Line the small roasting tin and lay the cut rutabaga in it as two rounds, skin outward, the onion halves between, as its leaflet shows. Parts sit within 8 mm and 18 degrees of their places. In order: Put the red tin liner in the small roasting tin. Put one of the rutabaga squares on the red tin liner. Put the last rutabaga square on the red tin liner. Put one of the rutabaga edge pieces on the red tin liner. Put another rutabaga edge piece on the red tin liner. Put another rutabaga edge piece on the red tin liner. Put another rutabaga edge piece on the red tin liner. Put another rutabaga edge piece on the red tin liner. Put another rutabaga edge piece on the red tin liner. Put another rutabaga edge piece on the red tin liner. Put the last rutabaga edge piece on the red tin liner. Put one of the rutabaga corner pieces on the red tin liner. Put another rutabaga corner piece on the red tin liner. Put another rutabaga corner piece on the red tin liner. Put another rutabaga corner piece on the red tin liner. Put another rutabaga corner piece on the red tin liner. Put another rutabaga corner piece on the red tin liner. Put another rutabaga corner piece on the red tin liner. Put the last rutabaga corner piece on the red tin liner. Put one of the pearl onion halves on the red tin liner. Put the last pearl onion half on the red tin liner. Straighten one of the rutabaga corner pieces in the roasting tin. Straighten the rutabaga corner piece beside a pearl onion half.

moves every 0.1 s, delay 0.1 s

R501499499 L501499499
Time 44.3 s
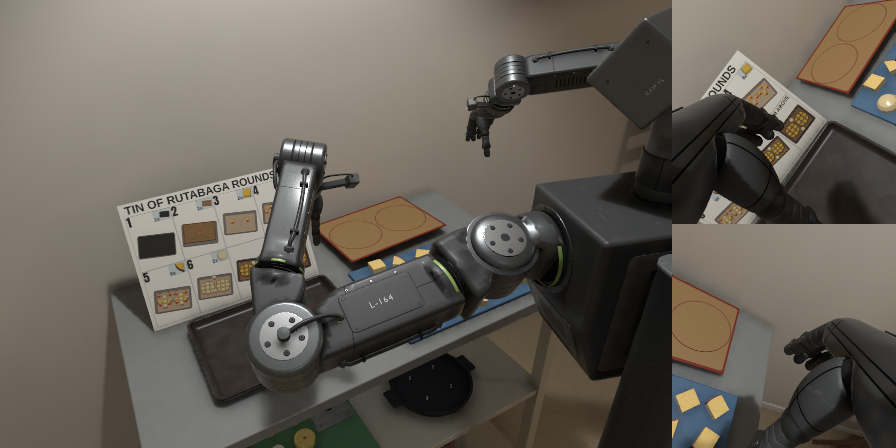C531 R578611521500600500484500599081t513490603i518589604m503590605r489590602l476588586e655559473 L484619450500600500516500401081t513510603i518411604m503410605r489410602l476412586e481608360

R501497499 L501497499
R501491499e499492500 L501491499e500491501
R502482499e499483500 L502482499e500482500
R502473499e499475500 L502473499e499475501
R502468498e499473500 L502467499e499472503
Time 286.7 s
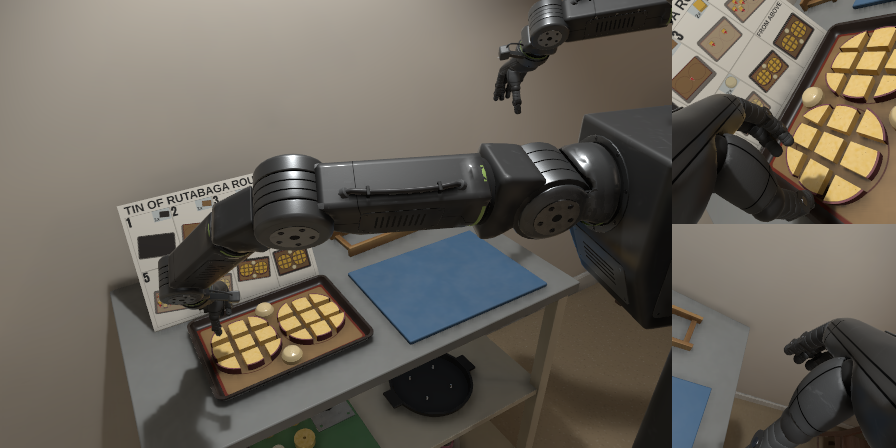C531 R591586518500600500486500599081t513490603i518589604m503590605r489590602l476588586e667534470 L437658431501600500501500400039t512486604i520434605m505435605r492466555l482467550e486568379

L488526530500476501500t500499500i500501500m500501500r500501500l500501500
L488527530500476501500i500501500m500499500
L488527530500476501500r500500501l500500501
L488527531500476501500t500502500
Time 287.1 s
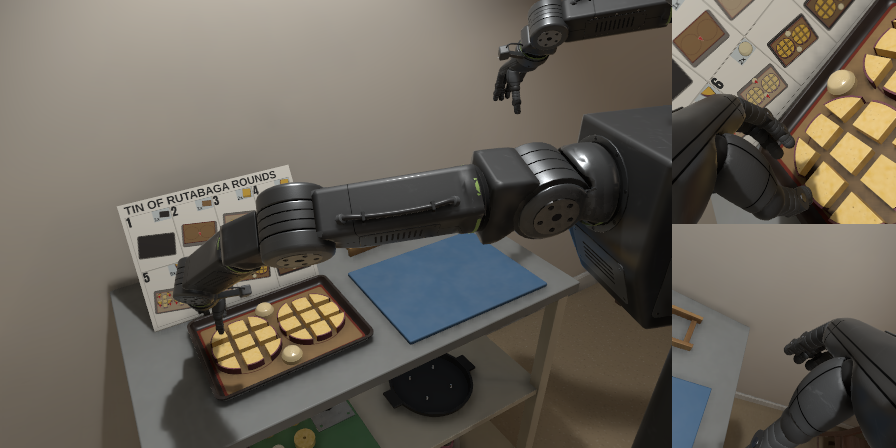C531 R591586518500600500486500599081t513490603i518589604m503590605r489590602l476588586e667534470 L434666439501600499523499403035t513484604i520436605m505437605r492466555l482467549e485579383

L489525531501476502500
L490522528501479502500
L492517523501483502500
L496510515500489501500
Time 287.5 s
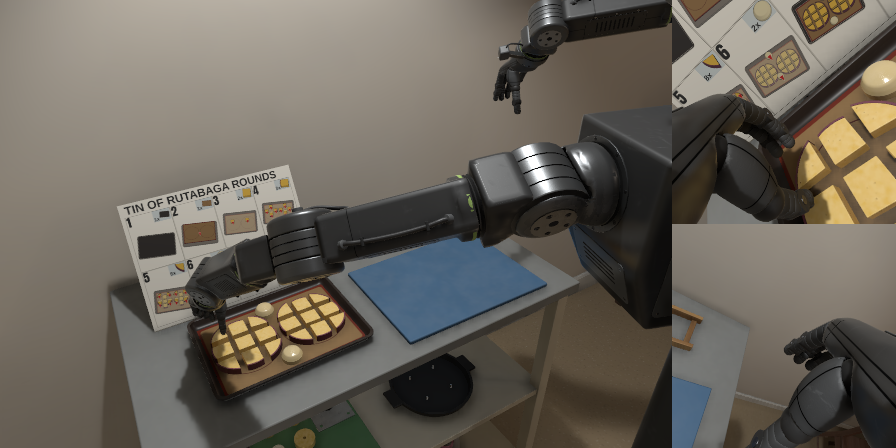C531 R591586518500600500486500599081t513490603i518589604m503590605r489590602l476588586e667534469 L429676450501600499551499414038t513486604i520435605m505435605r492466556l482467550e487591390

L498504508
hold
hold
hold
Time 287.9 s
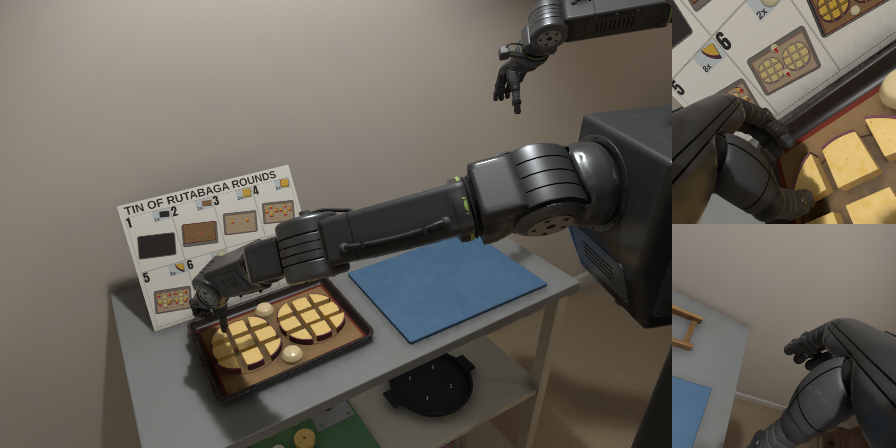C531 R591586518500600500486500599081t513490603i518589604m503590605r489590602l476588586e667534469 L427679454500600499559499419038t513486604i520435605m505435605r492466556l482467550e489595396

hold
L502504499501500501500
L503510499
L503514499
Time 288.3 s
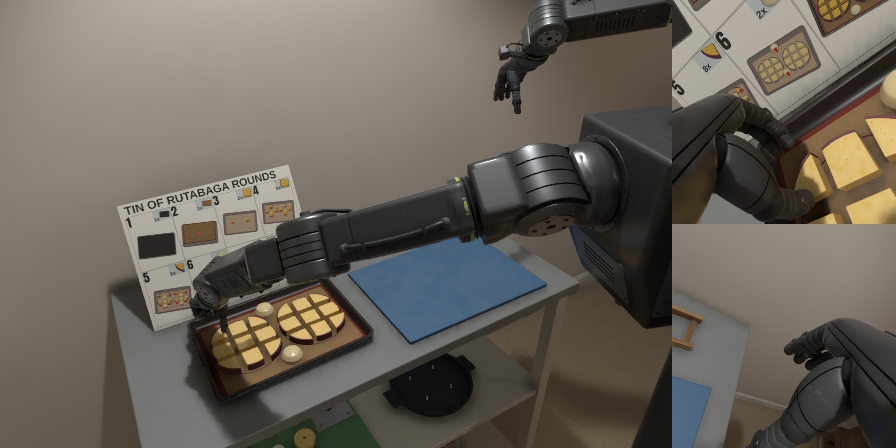C531 R591586518500600500486500599081t513490603i518589604m503590605r489590602l476588586e667534469 L427680454500600499559500419038t513486604i520435605m505435605r492466556l482467550e489595396

L502515499
L501514499
L502513499
L502508499
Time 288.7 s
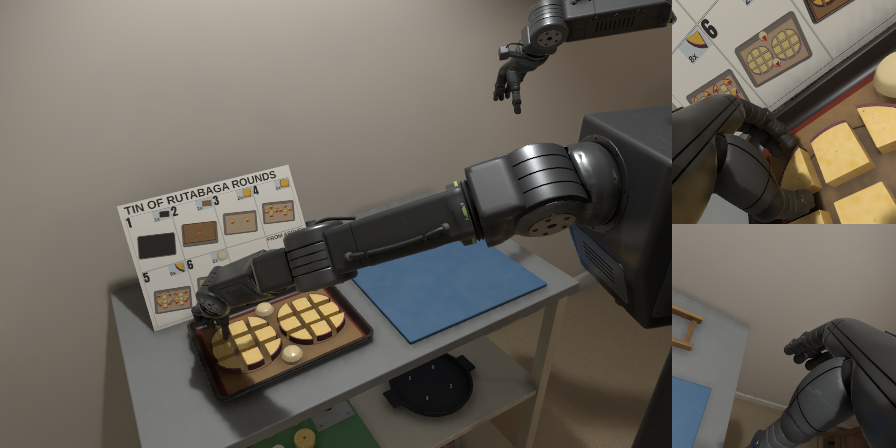C531 R591586518500600500486500599081t513490603i518589604m503590605r489590602l476588586e667534469 L427685454500600500559500419038t513486604i520435605m505435605r492466556l482467550e491601398

hold
hold
hold
hold
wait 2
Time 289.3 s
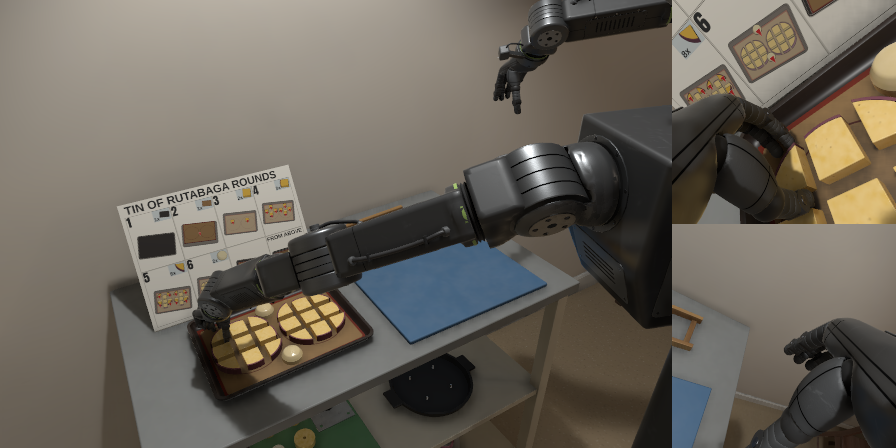C531 R591586518500600500486500599081t513490603i518589604m503590605r489590602l476588586e667534469 L427687454500600500559500419038t513486604i520435605m505435605r492466556l482467550e492603400

L503498499
hold
hold
hold
hold
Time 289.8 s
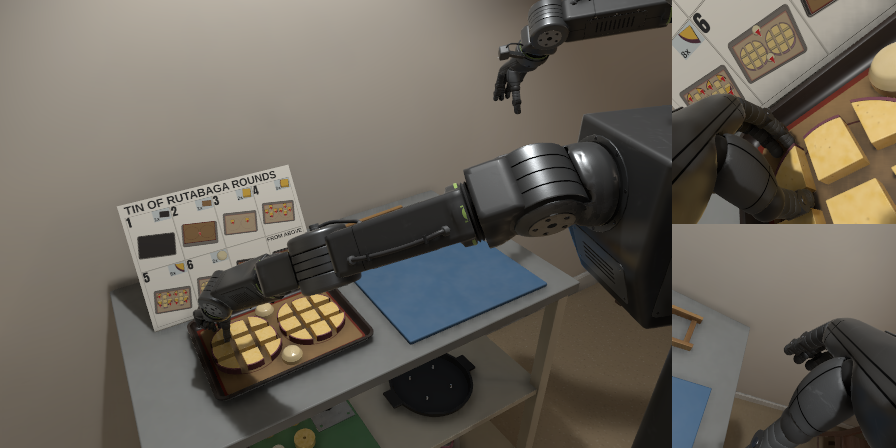C531 R591586518500600500486500599081t513490603i518589604m503590605r489590602l476588586e667534469 L428687454500600500559500419038t513486604i520435605m505435605r492466556l482467550e492603400

Lt500495500i500505500m500505500
hold
Lt500495500i500505500
Lt500497500i500501500m501500500r500500499
Lt501493499i499504499m500501499r500500498l500500499
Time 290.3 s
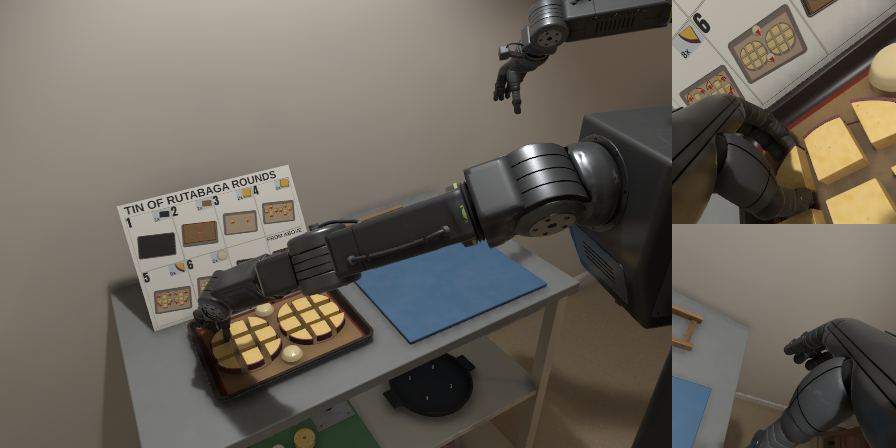C531 R591586518500600500486500599081t513490603i518589604m503590605r489590602l476588586e667534469 L428687454500600500559500419034t512485605i520437606m505439605r492466556l482467550e492603400

Lt501488498i499506499m500503499r500500497l501500498
hold
Lt502488498i499509499m500504499r500500498l501500498
L502498498501501500500m500504499r500500498l500500498
L502498496501503500500r500500498
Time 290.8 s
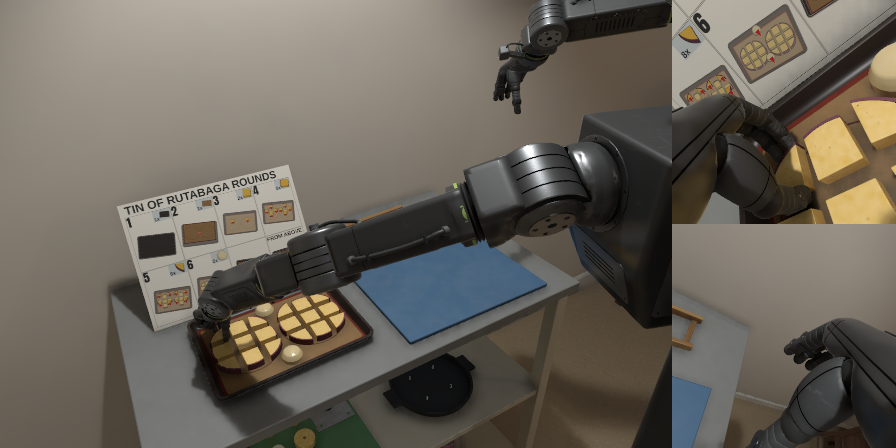C531 R591586518500600500486500599081t513490603i518589604m503590605r489590602l476588586e667534469 L428687454500600500559500419031t512482604i520437606m505440605r492466553l483467548e492603400

L502498494501504500500i499509498r500500498l500500498
L502498495500503500500
Lt501488497r500500498l500499498
hold
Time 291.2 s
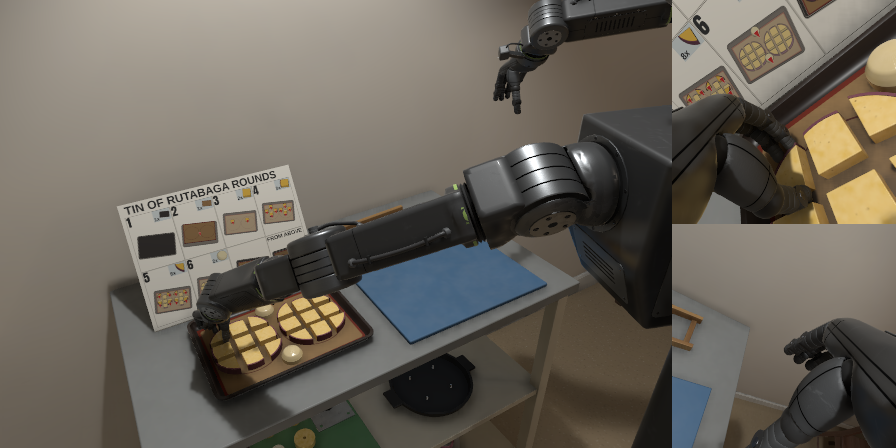C531 R591586518500600500486500599081t513490603i518589604m503590605r489590602l476588586e667534469 L428687453500600501557501418030t513483605i520438606m505441604r492466551l482467546e492603399

L502498499
Lr500499498l500499498
hold
hold
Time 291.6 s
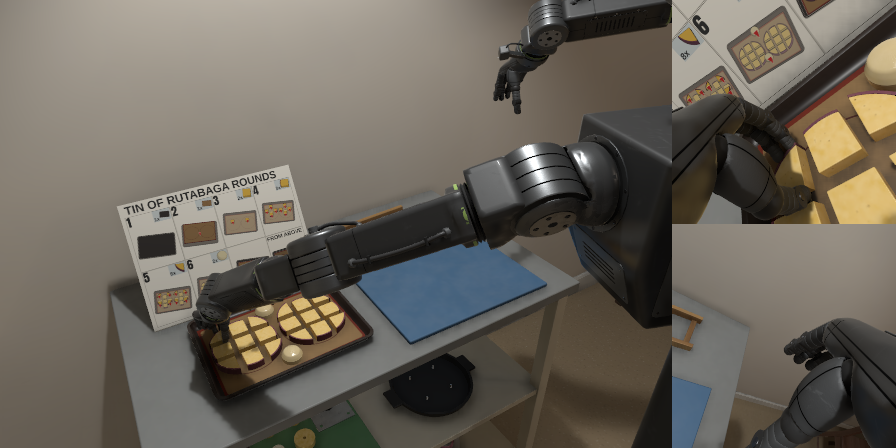C531 R591586518500600500486500599081t513490603i518589604m503590605r489590602l476588586e667534469 L428687453500600500556500417030t512483604i520438605m505441604r492466548l482466544e492603399

Le504507500
Lt502488498r499499499e505511499
Le506514498
Le506514498
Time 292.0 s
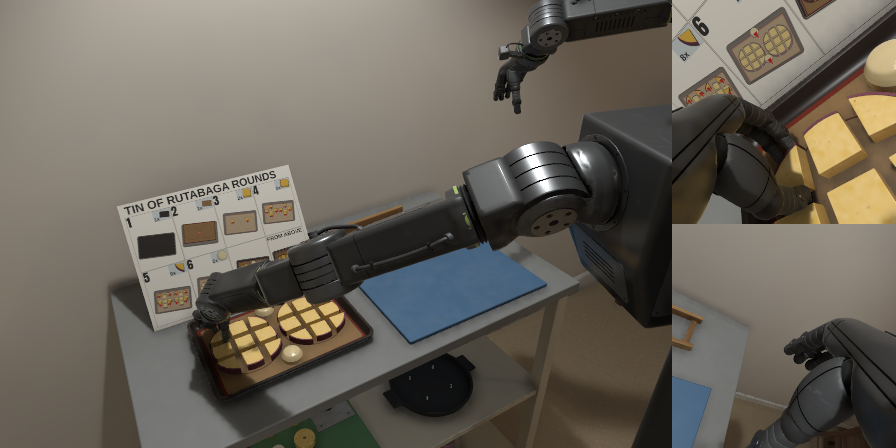C531 R591586518500600500486500599081t513490603i518589604m503590605r489590602l476588586e667534470 L428687453500600501556501417030t512483604i520438605m505441604r492465547l482465543e493605398

L502498498500500500500e507514499
Le508514500
Le508515501
Le509515503
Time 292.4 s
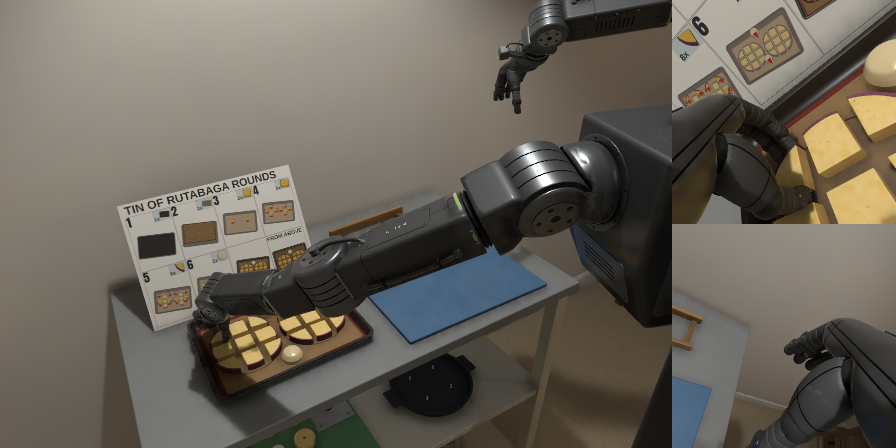C531 R591586518500600500486500599081t513490603i518589604m503590605r489590602l476588586e667534470 L428687453500600501556500417030t512483604i520438605m505441604r491465547l482465543e495609397

Le509515505
Le510515507
Le510514509
Le511513511
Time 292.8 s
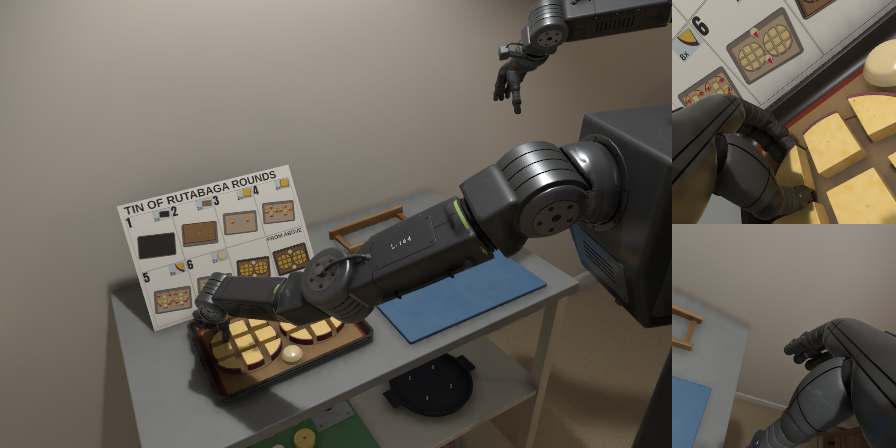C531 R591586518500600500486500599081t513490603i518589604m503590605r489590602l476588586e667534470 L428687453500600501556500417030t512483604i520438605m505441604r491465547l482465543e498614398

Le511512513
Le511510515
L502499499t502490498i499507499r500499500e510508517
Lt501496500i500503500m500501500e507505513
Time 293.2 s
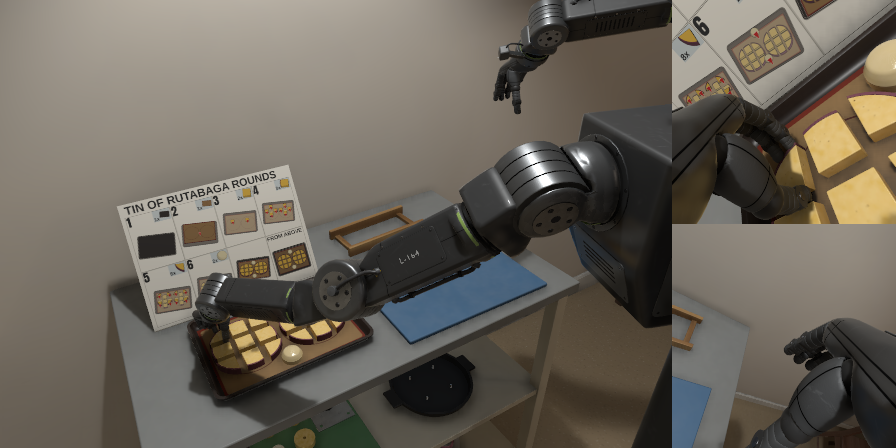C531 R591586518500600500486500599081t513490603i518589604m503590605r489590602l476588586e667534470 L428686453500600501556501417030t512483604i520438605m505441604r491465547l482465543e501618401

L502498499t500501500i500499500m500499500r500501500
Lt500501500i500499500r500501500
Lt500502500i500498500m500498500
L502492499
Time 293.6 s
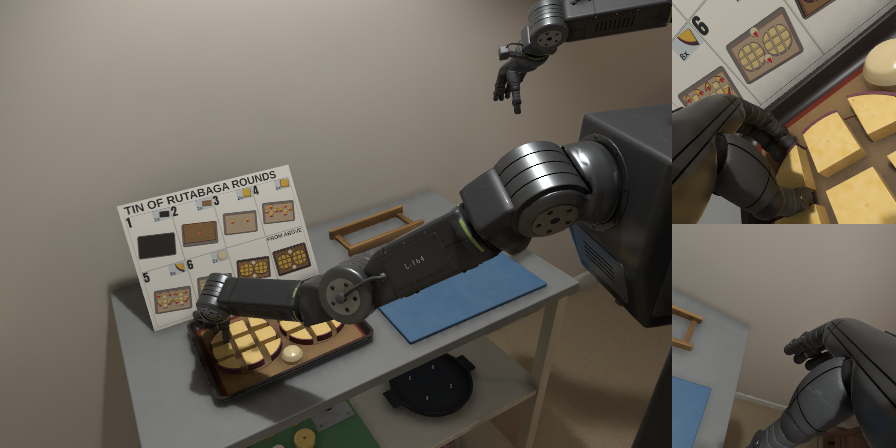C531 R591586518500600500486500599081t513490603i518589604m503590605r489590602l476588586e667534470 L428687453500600500556500417034t512485605i520436606m505440605r491465547l482465543e503620403

L502486499
L508481503500499500500m500498500r500500501l500500501
L516480508500497500500i500501500m500498500l501502502
L529483516500495500500r500501505l500502504
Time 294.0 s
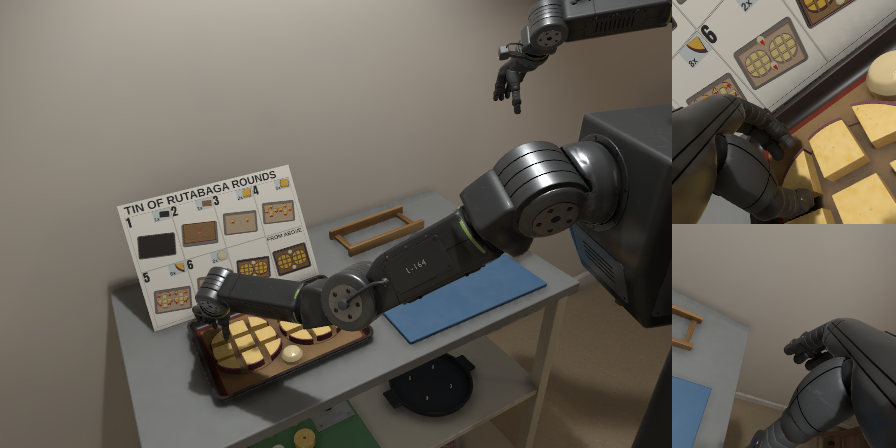C531 R591586518500600500486500599081t513490603i518589604m503590605r489590602l476588586e667534470 L429683454500600500556500417036t512486605i520435606m505438605r491465548l482465543e504622401

L538488522500493500500r500501503l500501503e527528494
L540493523500493500500m500499501l500500502
L536496521500493499500r500499503l501500501
L525497514l501500501
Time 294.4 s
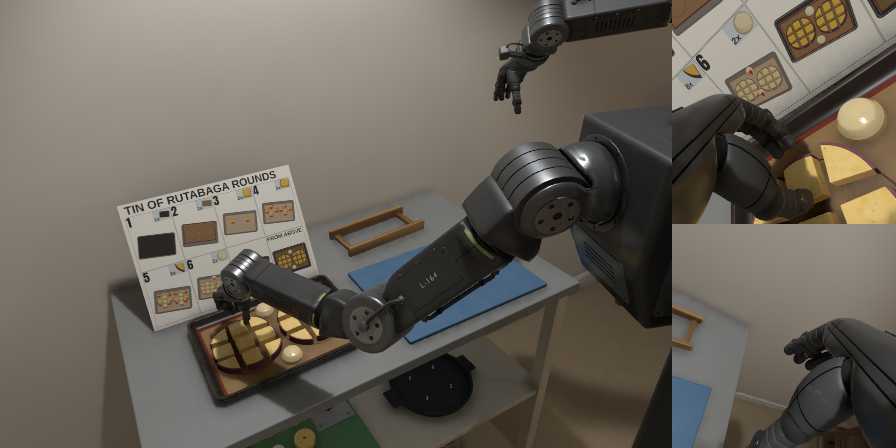C531 R591586518500600500486500599081t513490603i518589604m503590605r489590602l476588586e667534470 L440679461500600500562500422037t512486605i520436606m505437605r491466551l482467547e512630398

Ll500500501
Lr500500502l500500501
Ll500500501
Ll500500501
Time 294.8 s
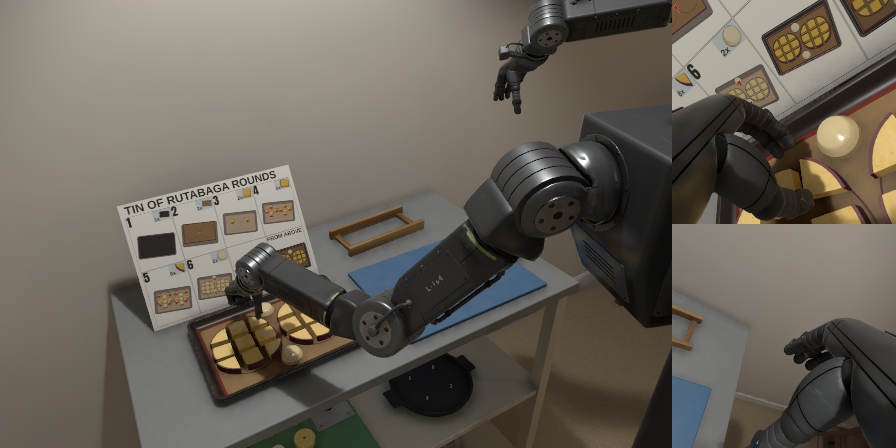C531 R591586518500600500486500599081t513490603i518589604m503590605r489590602l476588586e667534470 L444679463501600500564499424037t512486605i520436606m505436606r492465554l482467548e516633398

Lr500501501l500500501
Ll500500501
hold
L501499500l501500501
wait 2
L501499499
hold
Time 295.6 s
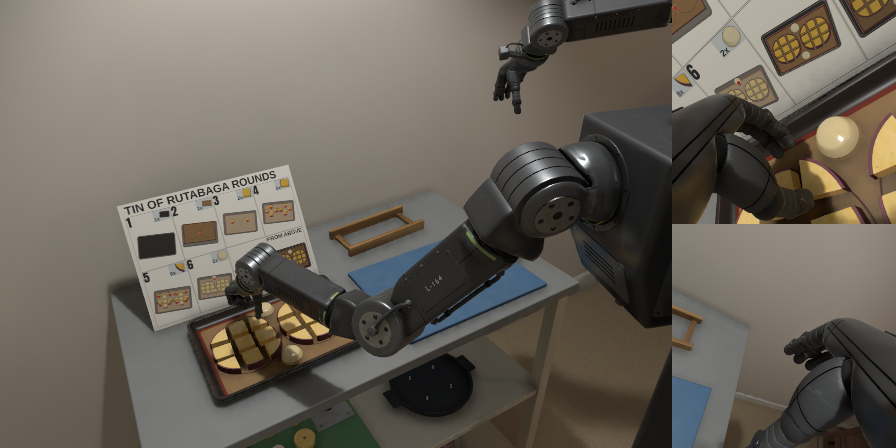C531 R591586518500600500486500599081t513490603i518589604m503590605r489590602l476588586e667534470 L444679464501600500564499423037t512486605i520436606m505436606r492467556l482467550e516633399

L501499499
hold
L501502499i500499500m500499500
L500508499501500501500
L500513499
L501515499
L501514499
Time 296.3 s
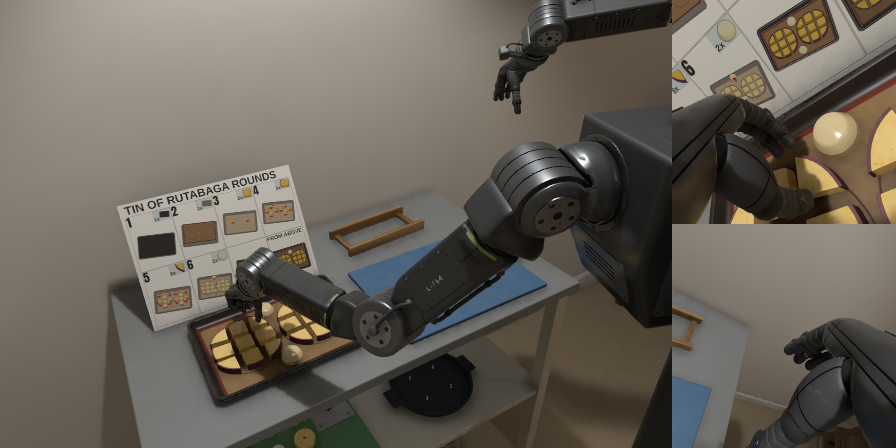C531 R591586518500600500486500599081t513490603i518589604m503590605r489590602l476588586e667534470 L444682464500600501564500423038t512486605i520435606m505435606r492467556l482467550e516633399

L501514499
L501511499
L501507499
hold
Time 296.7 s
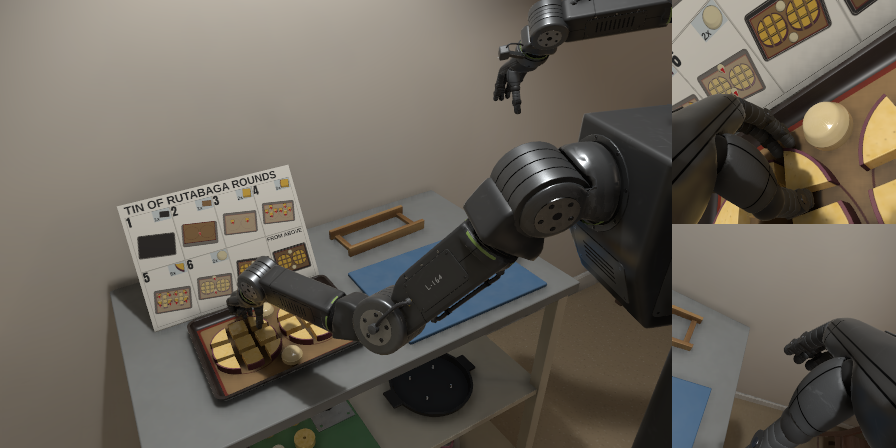C531 R591586518500600500486500599081t513490603i518589604m503590605r489590602l476588586e667534470 L444687464500600501564501423038t512486605i520435606m505435606r492467556l482467550e516633400

L502500499
hold
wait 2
Lt500496500i500505500m500504500
Li500503499m500503499
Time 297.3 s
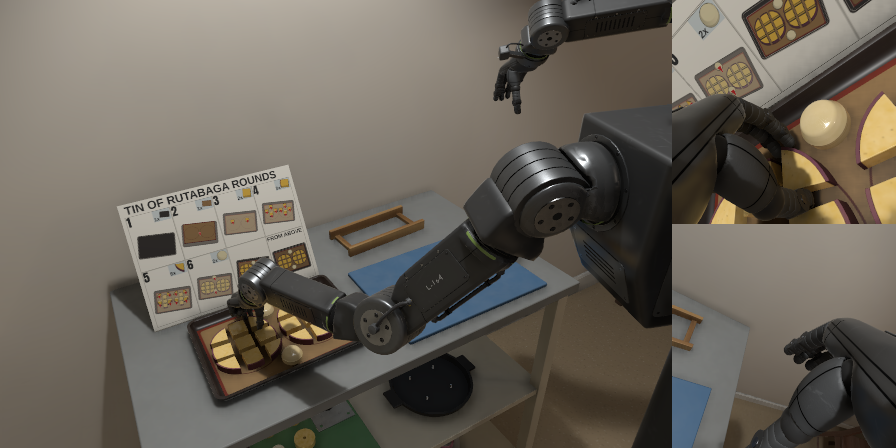C531 R591586518500600500486500599081t513490603i518589604m503590605r489590602l476588586e667534470 L444687464500600501564501423038t512486605i520435606m505435606r492467556l482467550e517633400

Lt501491499i499505499m500505499r500499498l500500499
Lt501487497i499506498m500505498r500500497l500500498
hold
Lt501488498i499508499m500505499r500500498l501500498
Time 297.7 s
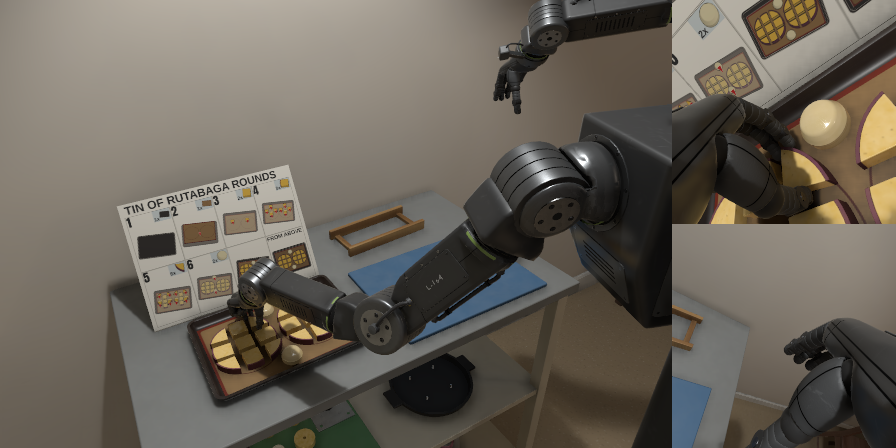C531 R591586518500600500486500599081t513490603i518589604m503590605r489590602l476588586e667534470 L444687464500600501564501423032t513483604i520437605m505439605r492466554l482467549e517633400

L501499499500499500500i499509499r500500498l501500498
L502498498500496500500r500500498
L503498496499493500500m500503499r500500498l500500498
L503498495499491500500
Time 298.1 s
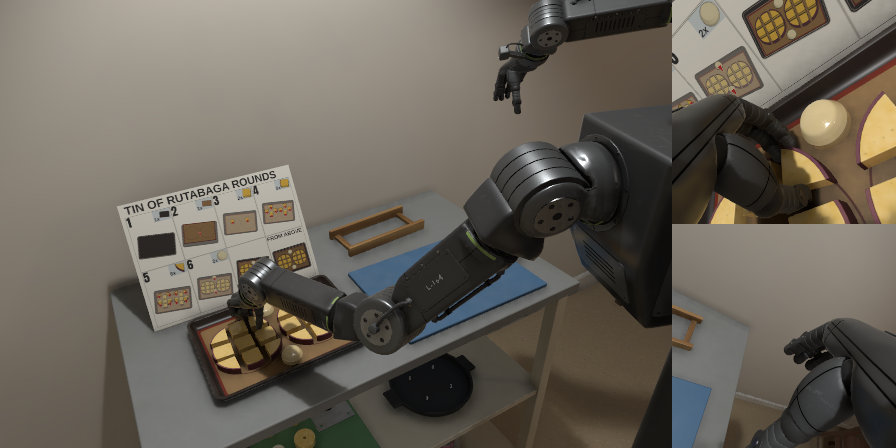C531 R591586518500600500486500599081t513490603i518589604m503590605r489590602l476588586e667534470 L444687464500600501565500424030t513482604i521437605m505441605r492466552l483467547e517633400

L503498495499490500500t501490498m500502500r500500498l500500498e510506505
Lt501491498i499507499m500501500r500500498
L502498498500496501500l500499498
Lt500492498r500499498
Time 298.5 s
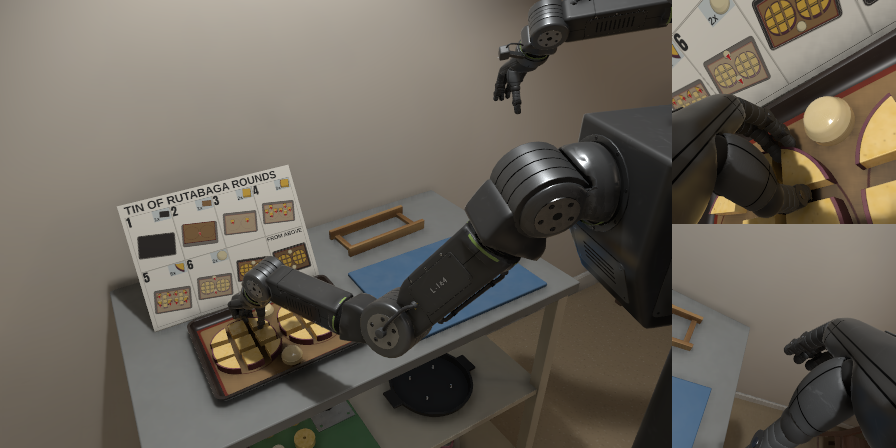C531 R591586518500600500486500599081t513490603i518589604m503590605r489590602l476588586e667534470 L445687462500600500573500431030t513482604i521437605m505440605r492467549l482467545e520635401

hold
Ll500499499
Lt501490498i498508498m501502499r500499499
Lt501489498
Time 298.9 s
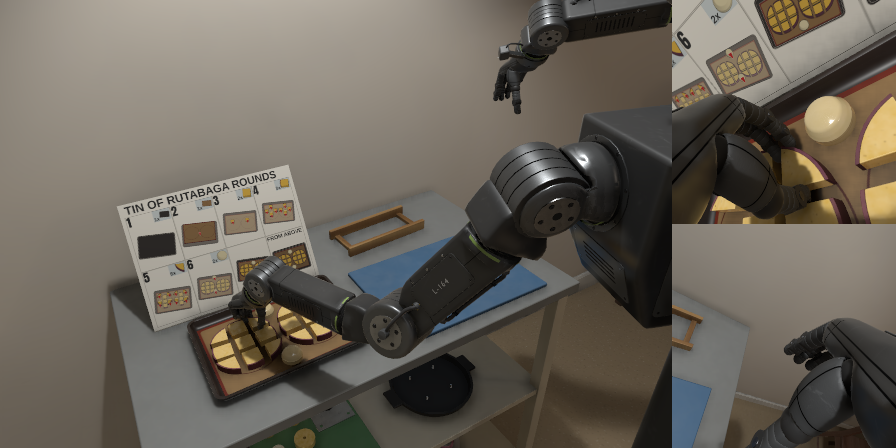C531 R591586518500600500486500599081t513490603i518589604m503590605r489590602l476588586e667534469 L445687462500600500573500432030t512482604i521437605m505440605r492466548l482466543e520636401

Lt501490498i499508499m500503499
Lt501496500i500503500m500501500
L501498499t500501500i501500500m500499500r500501500
Lt500501500i500499500
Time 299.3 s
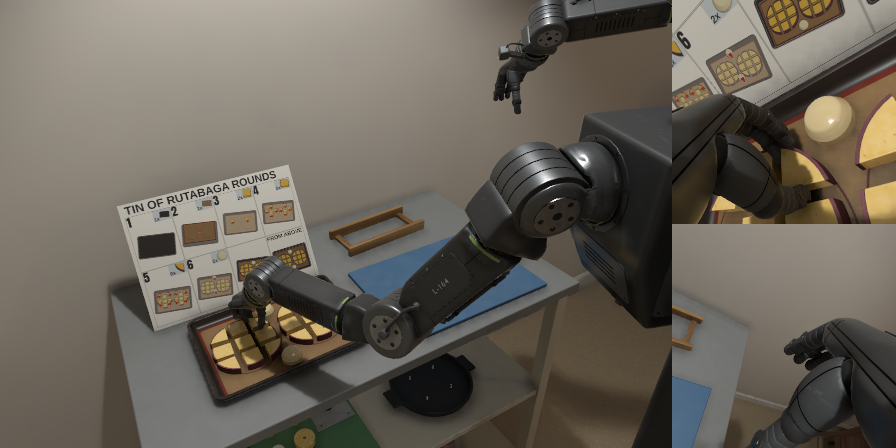C531 R591586518500600500486500599081t513490603i518589604m503590605r489590602l476588586e667534469 L445687462499600500573500432030t512482604i521437605m505441605r492465547l482465543e520636401

Lt500502500i500498500m500498500
L501493499t500502500i499497500m500497500
L502487499
L502482499m500498500
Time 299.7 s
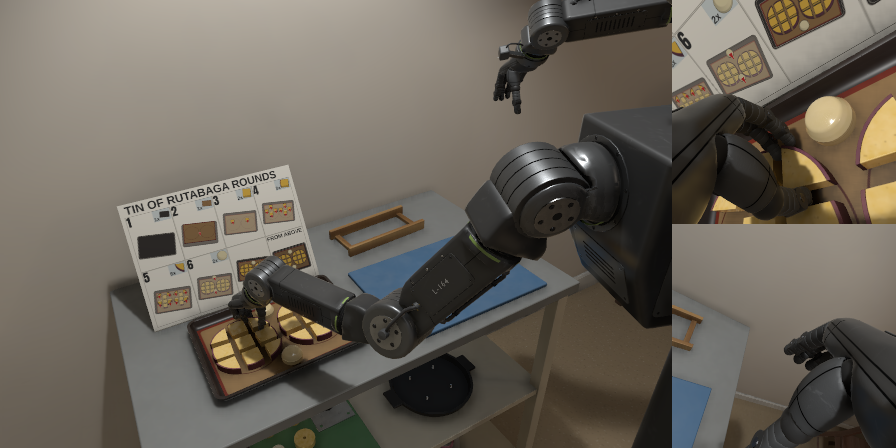C531 R591586518500600500486500599081t513490603i518589604m503590605r489590602l476588586e667534470 L445686462499600500573500432035t512484604i521435606m505438605r492466547l482465543e520636401

L501480499t500501500i500501500m500498500r500500502l500500502e501500503
L501474499r500500504l500501503e500499504
L501465498500501500500t501501500l500502505e499498503
L503456492500503500500l500501503
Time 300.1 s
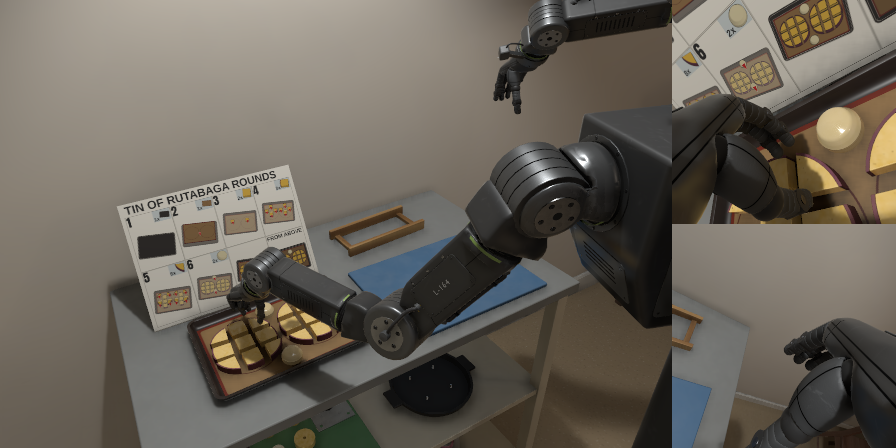C531 R591586518500600500486500599081t513490603i518589604m503590605r489590602l476588586e667534470 L445680462499600500573500432038t512485604i520434605m505436605r492466549l482466544e521636400

L504450484500507500500r500500504
L506450472500512499500l500500501
L507452462500517499500r500500504l500500501e484493459
L509455455500521499500l501501503e477485443
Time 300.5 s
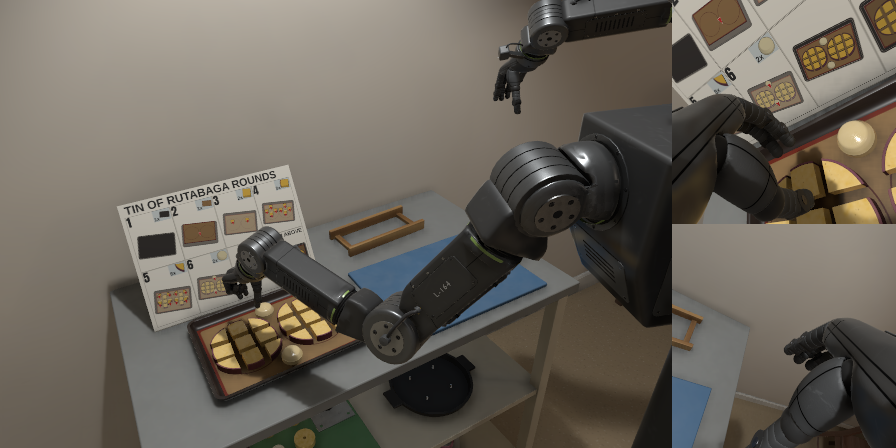C531 R591586518500600500486500599081t513490603i518589604m503590605r489590602l476588586e667534470 L445668459499600500570500429038t513486604i520435606m505435605r492466553l482467547e520636397

L510457452500523500500e473476431
L511458451500523499500e474467429
L511459452500523499500e477461433
L510463458500520499500e482462445
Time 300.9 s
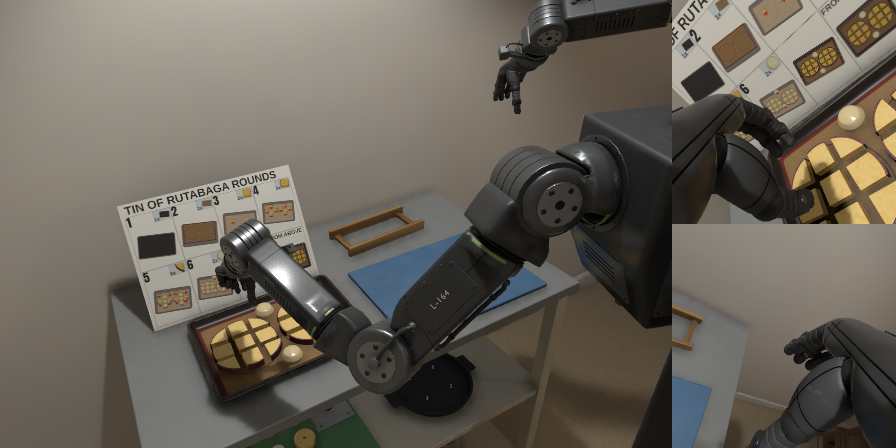C531 R591586518500600500486500599081t513490603i518589604m503590605r489590602l476588586e667534470 L448652443499600500550501413038t513486604i521435606m505435605r492466556l482468550e512630376

L508469466500517499500e487467458
L506479478500511499500e491477474
hold
L502496495
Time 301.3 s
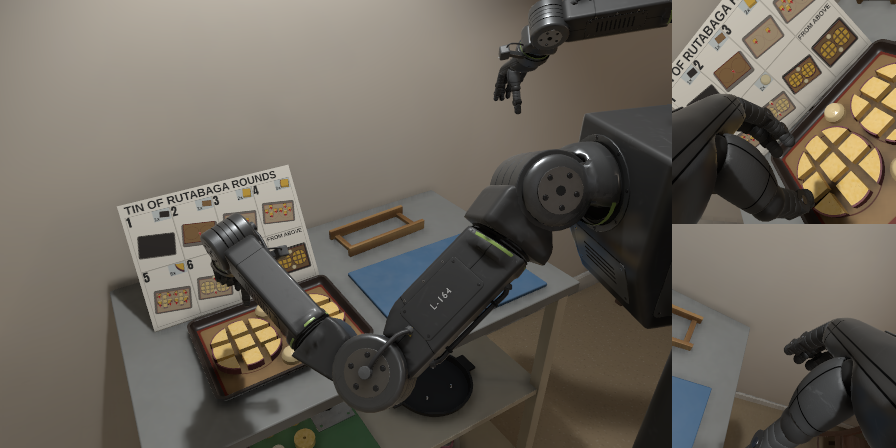C531 R591586518500600500486500599081t513490603i518589604m503590605r489590602l476588586e667534470 L451641431499600500532500405038t513486604i521435606m505435605r492466556l482468550e508619360

hold
hold
hold
hold
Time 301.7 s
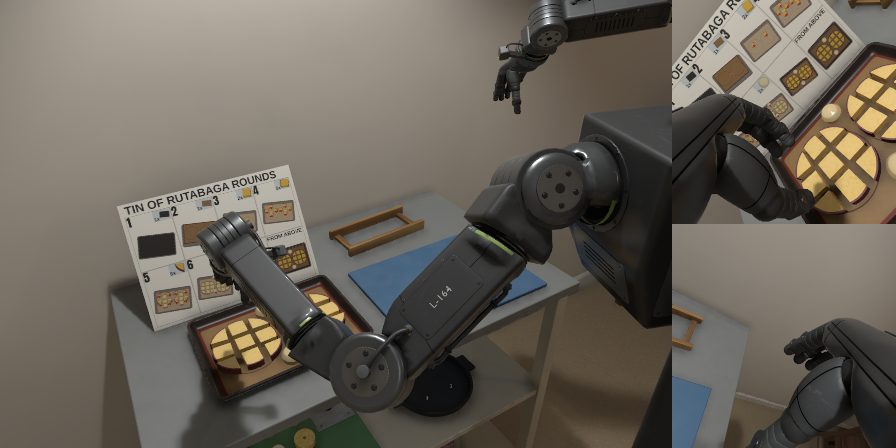C531 R591586518500600500486500599081t513490603i518589604m503590605r489590602l476588586e667534470 L451640430500600500530500405038t513486604i521435606m505435605r492466556l482468550e508618359

hold
hold
hold
hold
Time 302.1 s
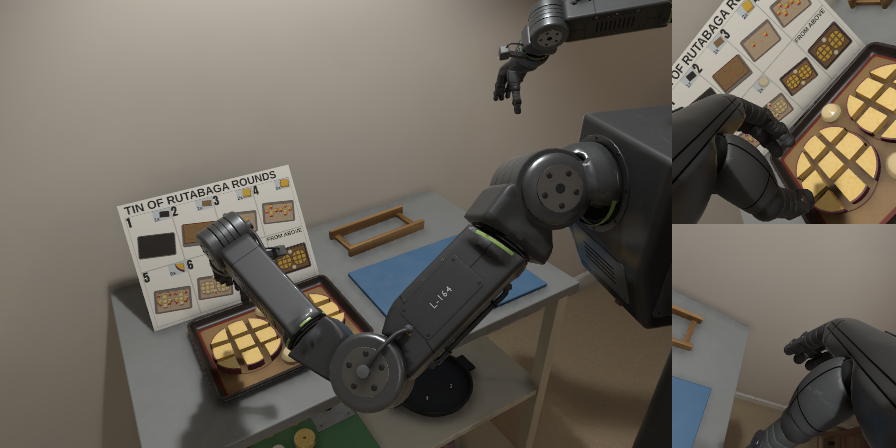C531 R591586518500600500486500599081t513490603i518589604m503590605r489590602l476588586e667534470 L451640430500600500530500405038t513486604i521435606m505435605r492466556l482468550e508618359

hold
hold
hold
hold
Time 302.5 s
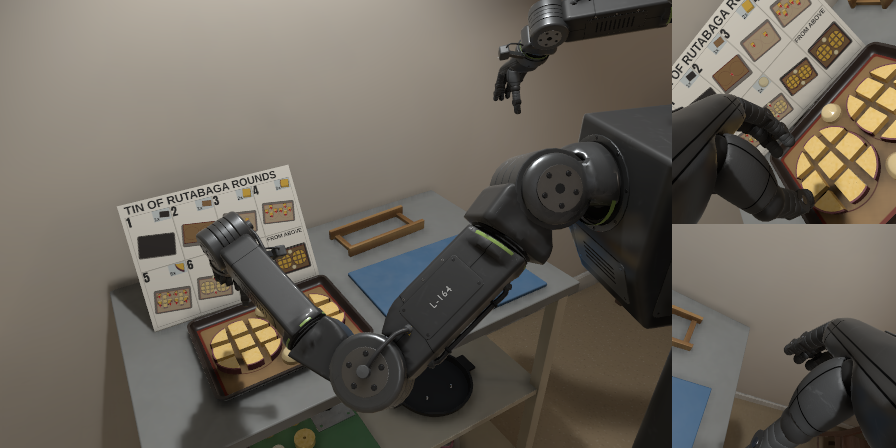C531 R591586518500600500486500599081t513490603i518589604m503590605r489590602l476588586e667534470 L451640430500600500530500405038t513486604i521435606m505435605r492466556l482468550e508618359

done
